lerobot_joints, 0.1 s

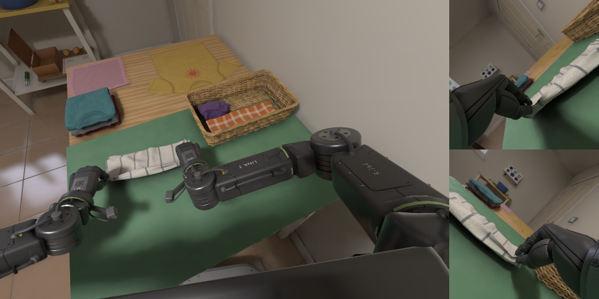R joints 60 18 -101 111 -11 -81 94, 471 67 853, 46 12 -88, 85 23 47, 0, tips 12 32 105, 20 40 105, 3 41 106, -11 38 103, -23 40 92. L joints 29 79 -76 132 -27 -60 105, 434 294 853, 48 4 -88, -87 -7 -48, 0, tips 11 -31 105, 18 -42 105, 3 -42 106, -11 -38 102, -23 -40 92. Torso joints 714. Base. Head -8 55. Camera 125 -8 1373, 57 -8 -82, -14 -99 0
{"right_j1.pos": 59.8, "right_j2.pos": 17.8, "right_j3.pos": -101.4, "right_j4.pos": 110.9, "right_j5.pos": -10.6, "right_j6.pos": -81.0, "right_j7.pos": 94.1, "right_grip.pos": 0, "right_thumb_x.pos": 11.5, "right_thumb_y.pos": 31.7, "right_thumb_z.pos": 105.0, "right_index_x.pos": 19.5, "right_index_y.pos": 40.2, "right_index_z.pos": 105.0, "right_middle_x.pos": 2.8, "right_middle_y.pos": 40.7, "right_middle_z.pos": 105.9, "right_ring_x.pos": -10.8, "right_ring_y.pos": 37.7, "right_ring_z.pos": 102.6, "right_little_x.pos": -22.8, "right_little_y.pos": 40.2, "right_little_z.pos": 92.2, "left_j1.pos": 29.1, "left_j2.pos": 78.7, "left_j3.pos": -75.9, "left_j4.pos": 132.0, "left_j5.pos": -26.9, "left_j6.pos": -59.6, "left_j7.pos": 105.0, "left_grip.pos": 0, "left_thumb_x.pos": 11.5, "left_thumb_y.pos": -31.0, "left_thumb_z.pos": 105.1, "left_index_x.pos": 18.4, "left_index_y.pos": -41.9, "left_index_z.pos": 105.4, "left_middle_x.pos": 3.1, "left_middle_y.pos": -41.6, "left_middle_z.pos": 106.3, "left_ring_x.pos": -10.7, "left_ring_y.pos": -38.3, "left_ring_z.pos": 102.4, "left_little_x.pos": -22.8, "left_little_y.pos": -39.7, "left_little_z.pos": 92.1, "t1.pos": 713.7, "forward.pos": 0.0, "left.pos": 0.0, "turn_left.pos": 0.0, "pan.pos": -8.0, "tilt.pos": 54.9}

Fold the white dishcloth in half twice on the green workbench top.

{"right_j1.pos": 48.5, "right_j2.pos": 19.7, "right_j3.pos": -97.9, "right_j4.pos": 112.2, "right_j5.pos": -22.6, "right_j6.pos": -81.2, "right_j7.pos": 90.4, "right_grip.pos": 0, "right_thumb_x.pos": 13.6, "right_thumb_y.pos": 44.8, "right_thumb_z.pos": 100.7, "right_index_x.pos": 17.0, "right_index_y.pos": 32.2, "right_index_z.pos": 101.1, "right_middle_x.pos": 3.4, "right_middle_y.pos": 36.2, "right_middle_z.pos": 103.3, "right_ring_x.pos": -10.8, "right_ring_y.pos": 37.7, "right_ring_z.pos": 102.6, "right_little_x.pos": -23.6, "right_little_y.pos": 41.0, "right_little_z.pos": 92.1, "left_j1.pos": 23.4, "left_j2.pos": 77.6, "left_j3.pos": -79.2, "left_j4.pos": 131.7, "left_j5.pos": -38.7, "left_j6.pos": -63.8, "left_j7.pos": 111.3, "left_grip.pos": 0, "left_thumb_x.pos": 13.4, "left_thumb_y.pos": -44.4, "left_thumb_z.pos": 100.0, "left_index_x.pos": 16.7, "left_index_y.pos": -32.9, "left_index_z.pos": 101.6, "left_middle_x.pos": 4.0, "left_middle_y.pos": -35.8, "left_middle_z.pos": 103.8, "left_ring_x.pos": -10.6, "left_ring_y.pos": -38.7, "left_ring_z.pos": 102.3, "left_little_x.pos": -22.8, "left_little_y.pos": -39.7, "left_little_z.pos": 92.1, "t1.pos": 714.1, "forward.pos": 0.0, "left.pos": -0.1, "turn_left.pos": 0.0, "pan.pos": -7.9, "tilt.pos": 54.9}
